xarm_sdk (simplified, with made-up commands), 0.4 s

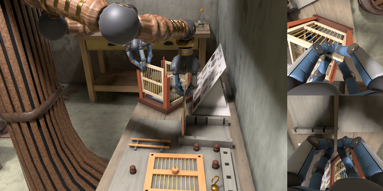R 666 -102 182, 0 0 -100, -62 79 0, 6, tips 0 -13 177, 13 3 177, 3 13 177, -10 -3 175. L 465 125 231, 19 -9 -98, -93 -33 -15, 0, tips 0 6 177, 8 0 177, 3 -8 177, -6 -8 173. Camera 584 -1123 673, -9 89 -44, 100 7 -7
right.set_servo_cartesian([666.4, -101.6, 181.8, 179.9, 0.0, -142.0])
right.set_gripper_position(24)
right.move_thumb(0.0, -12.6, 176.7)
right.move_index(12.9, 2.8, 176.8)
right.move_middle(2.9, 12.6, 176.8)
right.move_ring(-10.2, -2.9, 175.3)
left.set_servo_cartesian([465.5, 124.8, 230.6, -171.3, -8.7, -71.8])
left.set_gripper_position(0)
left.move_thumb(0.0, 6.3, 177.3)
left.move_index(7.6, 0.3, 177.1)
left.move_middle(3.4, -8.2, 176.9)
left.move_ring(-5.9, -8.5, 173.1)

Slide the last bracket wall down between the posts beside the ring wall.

right.set_servo_cartesian([666.3, -101.5, 226.9, 179.9, 0.1, -142.1])
right.set_gripper_position(0)
right.move_thumb(1.0, 14.4, 156.7)
right.move_index(-26.1, -5.2, 144.7)
right.move_middle(-3.1, -26.4, 144.8)
right.move_ring(23.8, 4.1, 148.3)
left.set_servo_cartesian([465.5, 124.9, 232.2, -171.1, -9.1, -71.8])
left.move_thumb(-2.0, -25.7, 150.3)
left.move_index(-32.0, -0.4, 142.1)
left.move_middle(5.4, 23.8, 151.9)
left.move_ring(24.3, -0.3, 146.2)
